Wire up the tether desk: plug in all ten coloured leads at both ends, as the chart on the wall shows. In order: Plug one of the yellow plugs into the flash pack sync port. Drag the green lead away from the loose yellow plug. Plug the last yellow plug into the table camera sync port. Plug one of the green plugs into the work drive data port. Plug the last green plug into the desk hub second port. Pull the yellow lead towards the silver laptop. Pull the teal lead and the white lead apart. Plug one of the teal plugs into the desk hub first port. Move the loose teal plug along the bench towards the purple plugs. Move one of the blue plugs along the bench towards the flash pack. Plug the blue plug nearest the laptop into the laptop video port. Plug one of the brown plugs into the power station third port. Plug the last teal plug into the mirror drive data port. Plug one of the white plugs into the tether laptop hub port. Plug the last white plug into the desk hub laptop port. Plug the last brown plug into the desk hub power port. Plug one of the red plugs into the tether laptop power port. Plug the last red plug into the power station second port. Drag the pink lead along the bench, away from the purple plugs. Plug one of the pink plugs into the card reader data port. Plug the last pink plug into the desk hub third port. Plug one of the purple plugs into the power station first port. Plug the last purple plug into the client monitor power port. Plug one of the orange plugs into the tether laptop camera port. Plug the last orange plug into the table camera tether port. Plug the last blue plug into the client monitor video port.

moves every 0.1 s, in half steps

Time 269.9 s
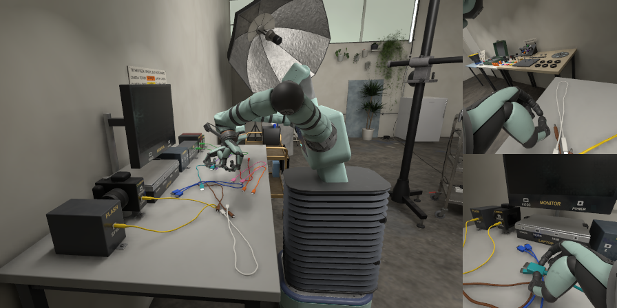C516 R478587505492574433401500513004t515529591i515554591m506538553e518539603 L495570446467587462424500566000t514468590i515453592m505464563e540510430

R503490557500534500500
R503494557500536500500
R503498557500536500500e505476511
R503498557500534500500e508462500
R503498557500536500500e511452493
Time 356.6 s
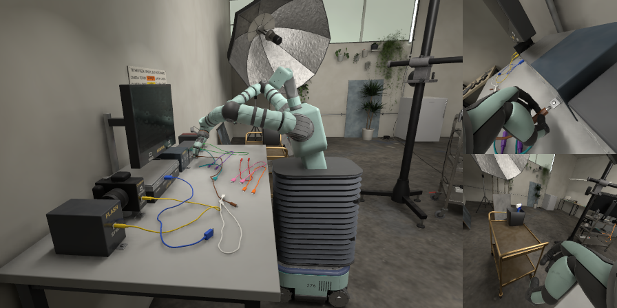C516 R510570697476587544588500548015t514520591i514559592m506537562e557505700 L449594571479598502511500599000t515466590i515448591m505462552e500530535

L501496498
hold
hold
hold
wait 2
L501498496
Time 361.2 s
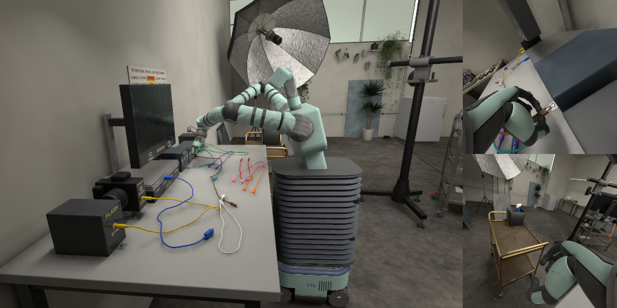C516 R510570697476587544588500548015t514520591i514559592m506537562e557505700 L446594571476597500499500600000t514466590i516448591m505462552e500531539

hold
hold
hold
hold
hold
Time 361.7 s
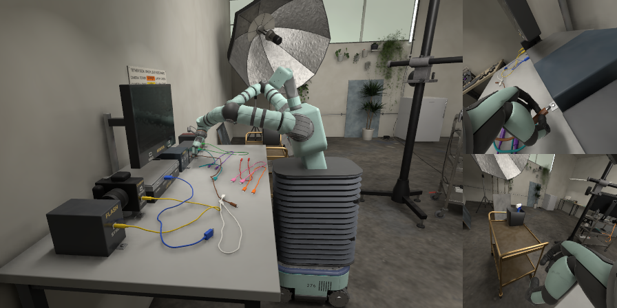C516 R510570697476587544588500548015t514520591i514559592m506537562e557505700 L446594571476597500499500600000t516466590i515448591m505462552e500531539

L497500497501502498500
L493502498501504498500
L493502498501504498500
L493500496503504497500
L493500498
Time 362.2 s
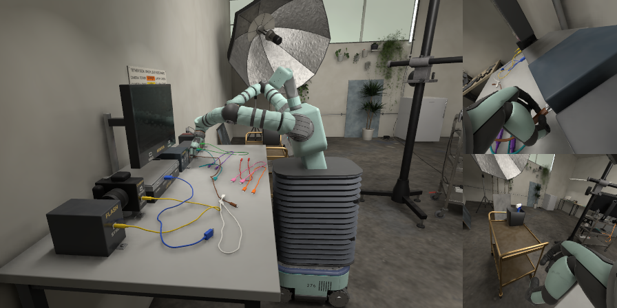C516 R510570697476587544588500548015t514520591i514559592m506537562e557505700 L444595571479598502502498600000t516466590i515448591m505462552e500532539

L495498497
L495496497500500500500
L494496500500498500500
L492496500500494500500t502488492i503512493m500500501
L490498501500492500500t503485491i503514492
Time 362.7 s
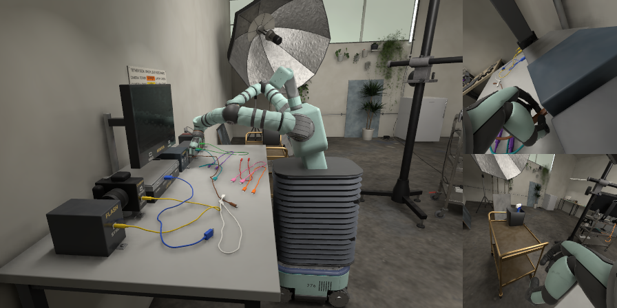C516 R510570697476587544588500548015t514520591i514559592m506537562e557505700 L443595572480598501499498600000t514466590i517447591m505462552e500534542

L489498499t503484489i503517489
Lt505483488i503520487
Lt506481486i504521485
Lt506480485i505522485
hold
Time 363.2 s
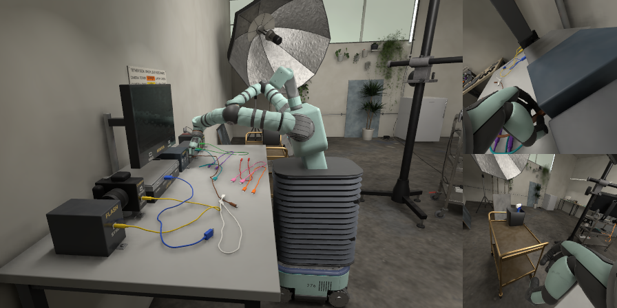C516 R510570697476587544588500548015t514520591i514559592m506537562e557506700 L442595572479598501497498600000t513465589i515447591m505462553e501535543

L499496498
L516494498e497500488
L536492494500498500500
L559488480499488498500
L573484464500480494500
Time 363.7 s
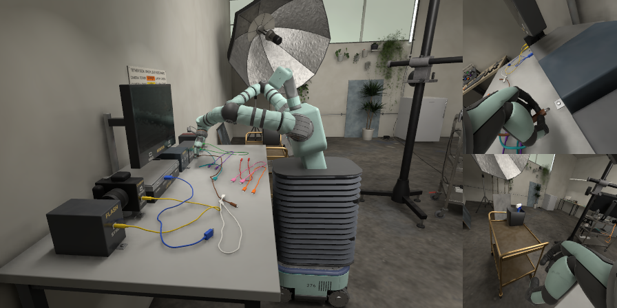C516 R510570697476587544588500548015t514520591i514559592m506537562e557505700 L451593569480598500492498600000t514465590i515448591m505462553e500531537

L560488445502474491500
L541496429501470489500
L528502420501468487500
L523502417501468489500
L523502415501468489500
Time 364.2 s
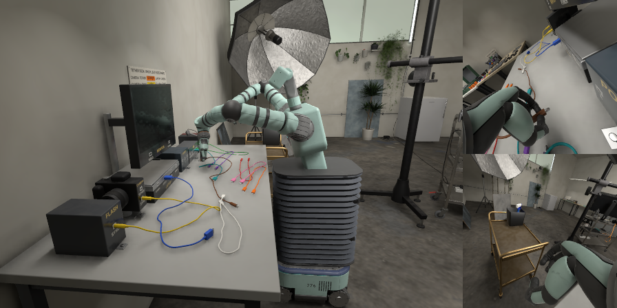C516 R510570697476587544588500548015t514520591i514559591m506537562e557505700 L460593549489599497465499594000t514465590i515448591m505462553e501528520

L523506417501468489500
L520522428504470491500e505526449
L515540442504472493500t506481486i505520486e500540461
L510544466500482494500t505484490i504516490m500500499e497540482
L505540488499494496500t504488493i503513493m500500498e494534500
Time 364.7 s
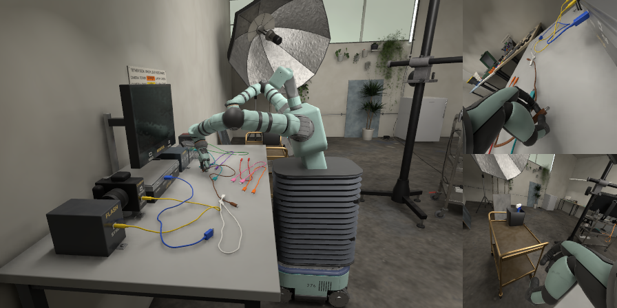C516 R510570696476587544588500548015t514520591i514559592m506537562e557505700 L464603534497600498444500583000t515466590i515448591m505462552e502534507

L504526499t502491495i502510495m500500499
L502514501i501510494
L502506499m500500501
L501502498
Lt503488492i503512493
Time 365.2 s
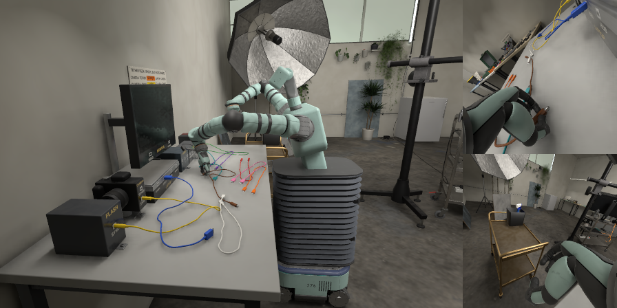C516 R510570697476587544588500548015t514520591i514559592m506537562e557505700 L464606534497600497444500583000t515466590i515448591m505462552e502537507

Lt503485491i503514492
L502500499t503483489i502516490
Lt503487492i500513492
Lt502488493i501512493
Lt501494497i501506497
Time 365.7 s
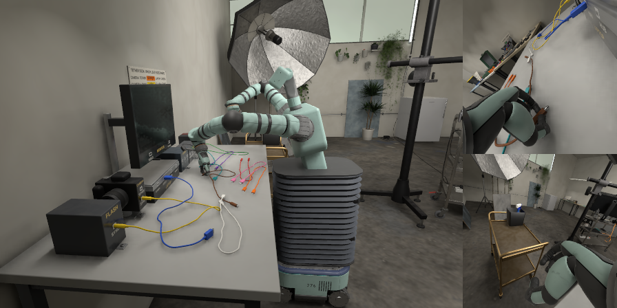C516 R510570697476587544588500548015t514520591i514559591m506537562e557505700 L464606534497600497444500583000t515466590i515448591m505462552e502537507

Lt499500500i501500500
Lt500501500i501499500
Lt500501500i501499500
Lt500502500i500498500
Lt500503500i500497500
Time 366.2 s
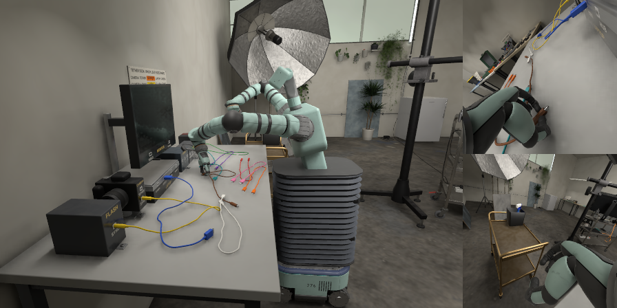C516 R510570697476587544588500548015t514520591i514559592m506537562e557506700 L464606534497600497444500583002t515469590i516446591m505462552e502537507

Lt500509501i499494500m500501504
Lt499509501i498496500m500501505
Lt499506500i498499500m500500505
Li499502501m500500505
Lt500501500m500500505
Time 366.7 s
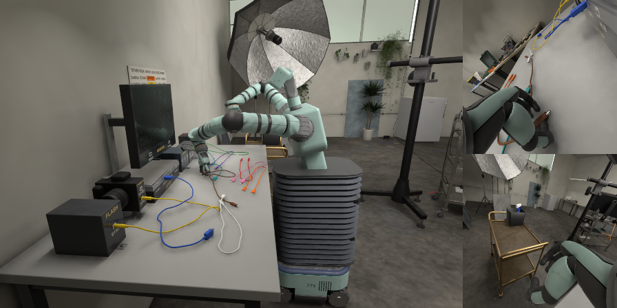C516 R510570696476587544588500548015t514520591i514559591m506537562e557505700 L464606534497600497444500583012t514477590i514443591m505463559e502537507

Lm500501504
hold
Lm500500501
hold
L502488499501500502500
L504470499
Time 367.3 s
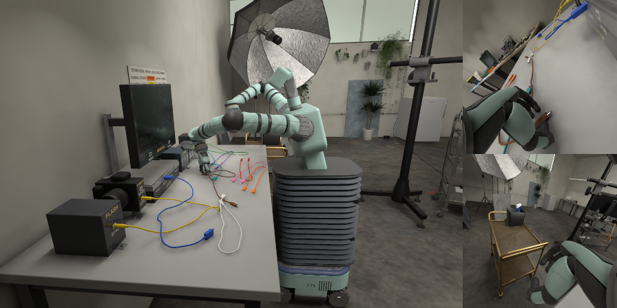C516 R510570696476587544588500548015t514520591i514559592m506537562e557505700 L464605534496600498444500583012t514478591i514443592m505463562e502537507

L504464501496500507500
L507472502488500518500
L511480503483500523500
L512486505482500526500
L512488507482498526500
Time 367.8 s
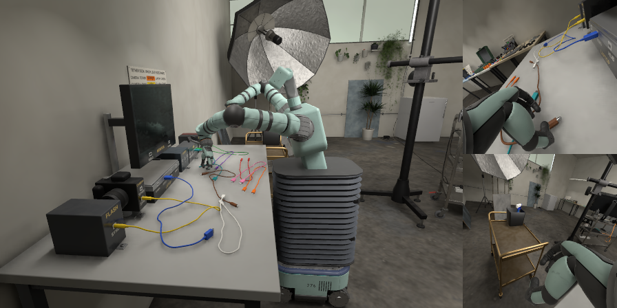C516 R510570696476587544588500548015t514520591i514559592m506537562e557505700 L465599535477596485444500583012t514478591i514443592m505463562e503531507

L515490508482498526500
L515490508482500526500
L515490508482500526500e498480530
L517492508482500526500e497478536
L517494508482500526500e496484538
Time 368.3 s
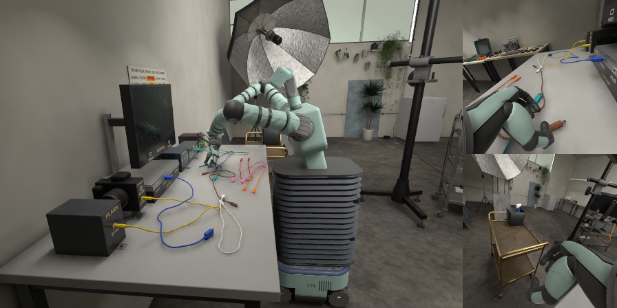C516 R510570697476587544588500548015t514520591i514559592m506537562e557505700 L469596537454583469444499583012t514478591i514443592m505463562e503527513

L514494507485500521500
L509494504490500515500
L507496502492500510500
L506498500495498505500e499494519
hold
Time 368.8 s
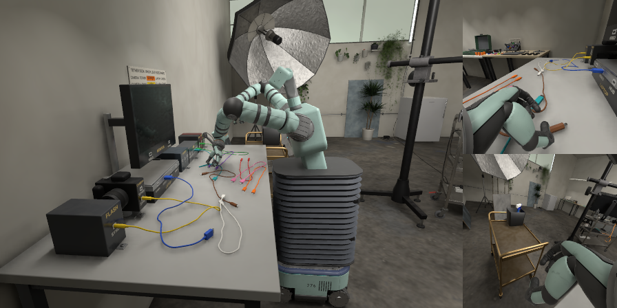C516 R510570696476587544588500548015t514520591i514559592m506537562e557505700 L470596538445575463444500583012t514478591i514443592m505463562e502524519

hold
L502496499500500500500
hold
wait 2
L507496502501506502500
L510492506501510502500
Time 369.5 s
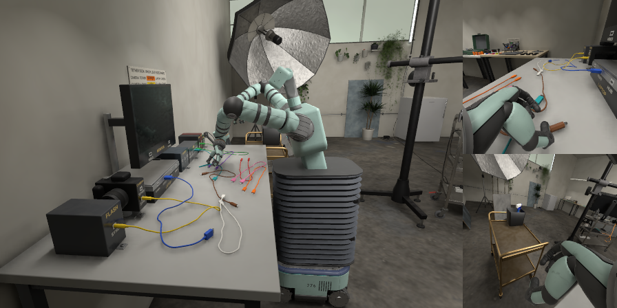C516 R510570697476587544588500548015t514520591i514559592m506537562e557505700 L471595539443574465447499584012t514478591i514443592m505463562e502524519

L507492504500508500500
L504496501
L502498499500502500500
L502496499
hold
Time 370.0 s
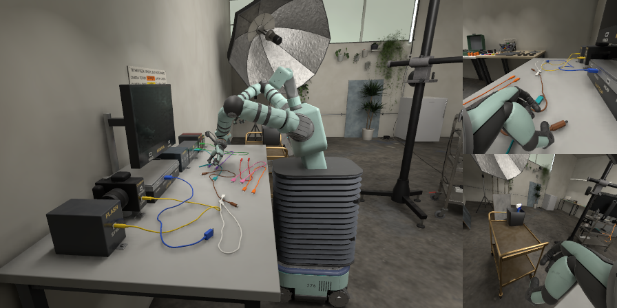C516 R510570697476587544588500548015t514520591i514559592m506537562e557505700 L471595540442574466449500586012t514478591i514443592m505463562e503523519

hold
hold
L487514489
L474530480
L469534477
L472532481
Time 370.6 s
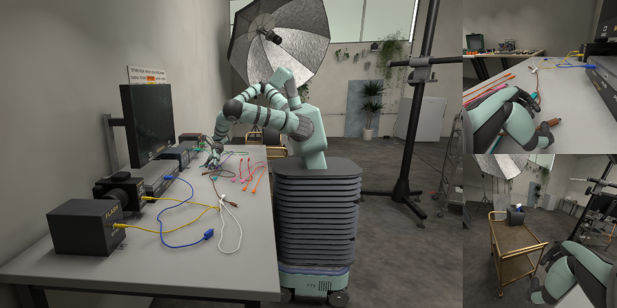C516 R510570697476587544588500548015t514520591i514559592m506537562e557505700 L466600537443574466449500586012t514478591i514443592m505463562e502527518

L484526488
L497520495
L502512499
L502506499
hold
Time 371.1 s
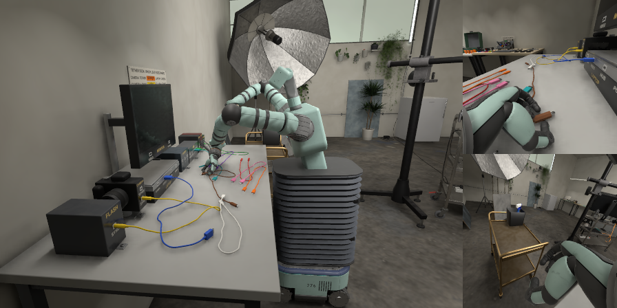C516 R510570697476587544588500548015t514520591i514559592m506537562e557505700 L464606535442574466449500586012t514478591i514443592m505463562e500531518

hold
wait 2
Lt500495500i500505500
hold
Li501505500
Li501506500
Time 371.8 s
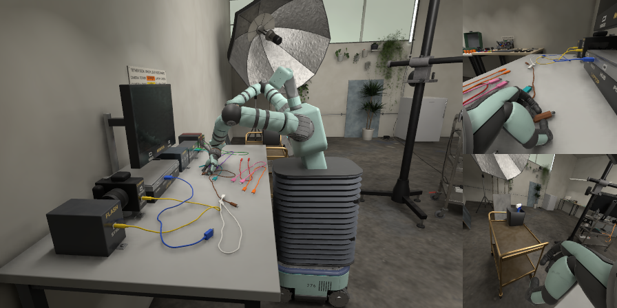C516 R510570697476587544588500548015t514520591i514559592m506537562e557505700 L464606535442574466449500586005t514474591i515448592m505463562e500531518

Lt500499500i501506500
Lt500498500i500506500
Lt501498498i501505497
Lt502487493i503514491m500500498
Lt503479487i505520484m500500497
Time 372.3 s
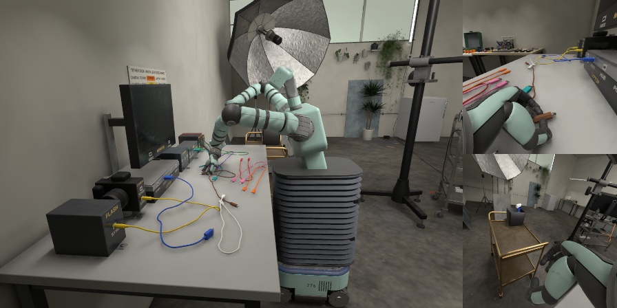C516 R510570697476587544588500548015t514520591i514559592m506537562e557505700 L464606535442574466449500586001t515472590i516454591m505463561e500531518

Lt502483490i503516489
Lt502486493i503513492m500500497
Lt501488494i502512493
Lm500500497
hold
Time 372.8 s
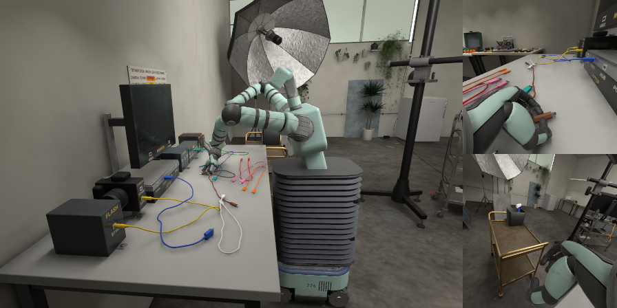C516 R510570697476587544588500548015t514520591i514559591m506537562e557505700 L464606535442574466449500586001t515472591i516454592m505463557e500531518

hold
Lt501490495i501511494m500500499
Lt500496498i500503497m500500502
Lt500502499i499494499m500500505
Lt500505500i499490500m500500506
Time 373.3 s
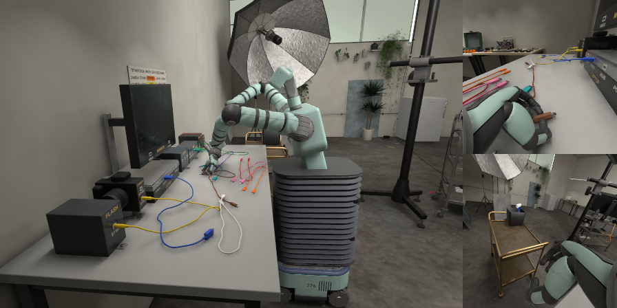C516 R510570697476587544588500548015t514520591i514559592m506537562e557505700 L464606535442574466449500586002t515473590i516452591m505463558e500531518

Lt500505500i498491500
Lm500500503
Li499499500
hold
hold
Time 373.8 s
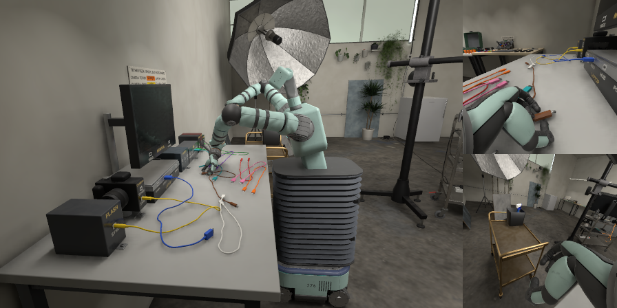C516 R510570697476587544588500548015t514520591i514559592m506537562e557505700 L464606535442574466449500586011t514477590i514444592m505464562e500531518

hold
L501500498
L501502498
hold
Lm499499501
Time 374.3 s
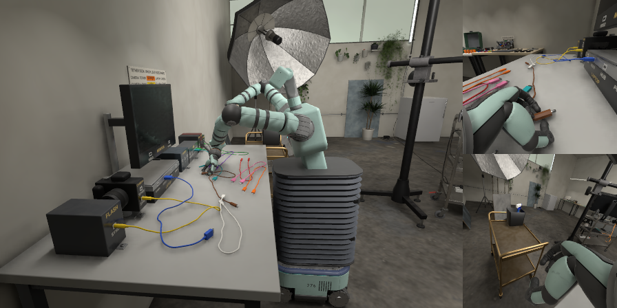C516 R510570697476587544588500548015t514520591i514559592m506537562e557505700 L464606535442574466449500586011t514477590i514444591m505464562e500532518

hold
hold
Lt500498500i500502500m500500501
Lt500495500i500505500
hold
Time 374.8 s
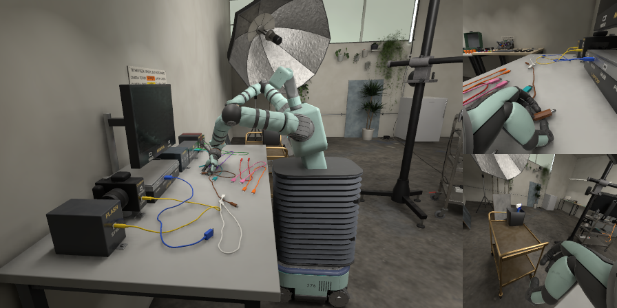C516 R510570697476587544588500548015t514520591i514559592m506537562e557505700 L464606535442574466449500586007t515475590i515447591m505464562e500532518

Li501505500
Li501505500
Lt500499500i500503500
Lt500498500i500499500
Lt500498499i500505498m501500500
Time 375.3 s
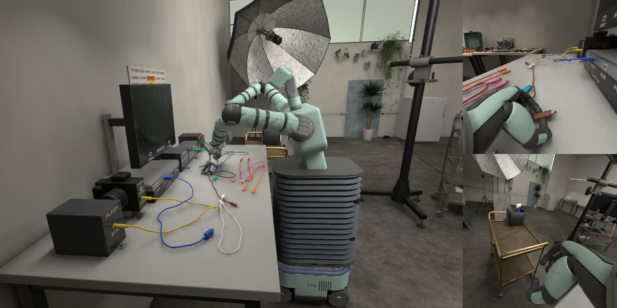C516 R510570697476587544588500548015t514520591i514559592m506537562e557505700 L464606535442574466449500586002t515472590i515450591m505464562e500532518

Lt501489494i502513493m500500498
Lt503481488i505520486m500500497
Lt503478486i504521484
Li503520485m500500497
Li504520486
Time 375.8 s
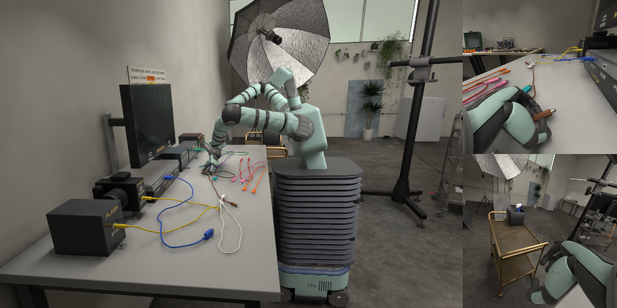C516 R510570697476587544588500548015t514520591i514559592m506537562e557505700 L464606535442574466449500586000t515471590i516454590m505464558e500532518

Lm500500497
Lt503478485
L501498498
L501486498i505520485m500500498
L501470498
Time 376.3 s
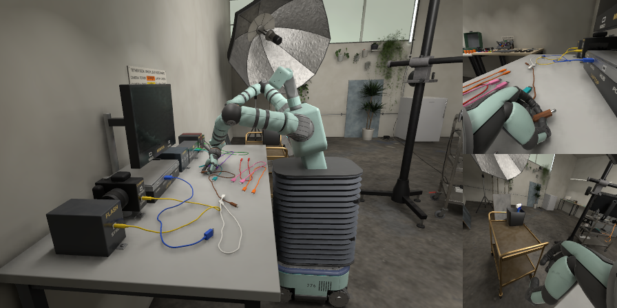C516 R510570697476587544588500548015t514520591i514559592m506537562e557506700 L464604535442574466449500586000t515470590i516454591m505464555e501531518

L504440501499508498500t503481488i504518488m500500498
L504414507501516498500t502485491i503514491m500500498
L506418531503524495500t502489494i503511494
L510440559502528493500t502486492i503513492m500499499
L509468580502530491500t502486492
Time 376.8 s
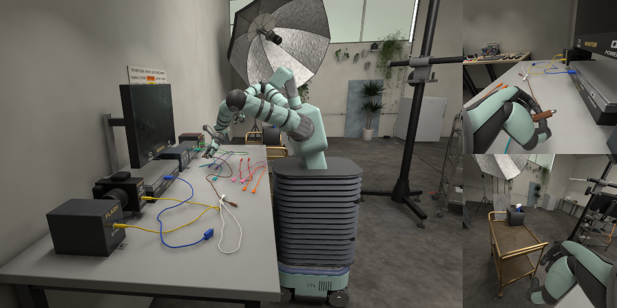C516 R510570696476587544588500548015t514520591i514559592m506537562e557505700 L465587545440577480468500595000t515471590i516454591m505463553e505517519

L506490592502530491500t501489494i502510494m500499499e493502552
L496504592502530491500e489516551
L481512584504532491500t502487493i502512492m500499500
L454522560502532491500t503484491i502515490
L433528535502528493500t503482489i502516488
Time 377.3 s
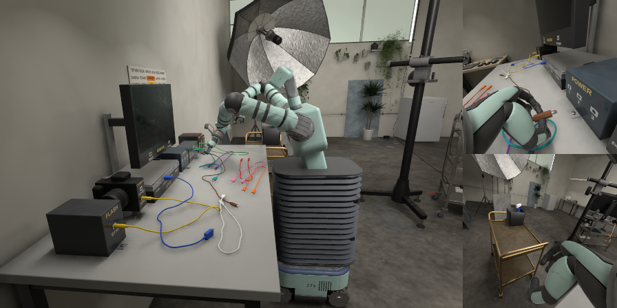C516 R510570697476587544588500548015t514520591i514559592m506537562e557505700 L458591568444583497496501600001t514471590i517454591m505462552e503520532

L438522517503520495500t504480488i503518487
L454516504502510499500t504478486i504519485
L473508499501504502500t504477485i504520485
L487502497t505477485
L495500497t505479486i504519486
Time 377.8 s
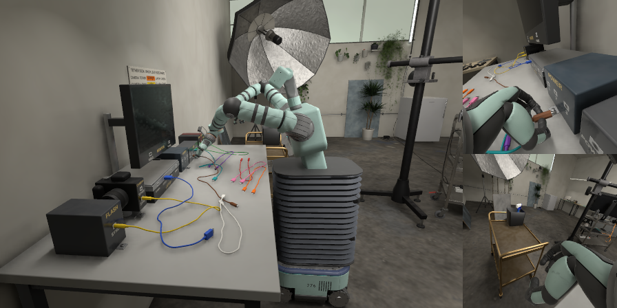C516 R510570697476587544588500548015t514520591i514559592m506537562e557505700 L449594570446584501503501600000t514471590i516454591m505462552e502525534

L499500496t504482490i503515490m500500499
Lt503487493i502512493
Lt503489495i502510495
Lt503489494
L501496498i502510494m500500501
